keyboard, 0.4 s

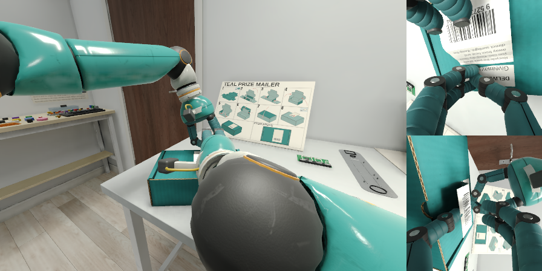R 16 148 293, -5 30 95, 0 -95 30, 27, tips 0 -26 145, 12 19 146, -12 18 146. L 25 177 375, 37 93 -8, -90 38 21, 0, tips 0 2 143, 12 -2 145, -12 -3 145. Base. Head 4 20. Camera 264, 0 34 94, 100 0 0

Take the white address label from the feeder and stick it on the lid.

R> x4 thumb 0 5 1 L> r17 s9
